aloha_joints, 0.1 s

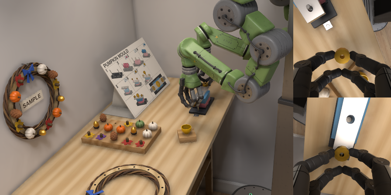R joints -23 -31 62 83 117 152 107, 380 -72 95, 0 0 -100, 85 53 0, 22, tips 18 -19 147, 18 19 146, -18 6 142, -18 -6 142. L joints -7 -55 64 104 118 150 112, 297 174 105, 0 0 -100, -98 21 0, 24, tips 18 20 146, 18 -20 146, -18 -7 142, -18 6 142. Torso joints 739. Base. Camera -492 1274 818, 62 -65 -44, -75 -65 -9
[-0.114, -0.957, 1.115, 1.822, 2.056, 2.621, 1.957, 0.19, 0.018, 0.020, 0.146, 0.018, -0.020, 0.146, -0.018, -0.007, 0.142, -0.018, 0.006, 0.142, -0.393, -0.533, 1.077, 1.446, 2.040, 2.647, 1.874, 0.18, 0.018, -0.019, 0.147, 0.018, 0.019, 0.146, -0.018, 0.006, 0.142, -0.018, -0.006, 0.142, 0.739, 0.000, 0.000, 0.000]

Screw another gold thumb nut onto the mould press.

[-0.116, -0.962, 1.125, 1.820, 2.051, 2.627, 1.953, 0.07, 0.018, 0.006, 0.141, 0.018, 0.000, 0.139, -0.018, -0.003, 0.140, -0.018, 0.002, 0.140, -0.396, -0.559, 1.068, 1.493, 2.009, 2.674, 2.383, 0.06, 0.018, -0.006, 0.142, 0.019, 0.001, 0.139, -0.018, -0.001, 0.139, -0.018, 0.001, 0.139, 0.738, 0.000, 0.000, 0.000]
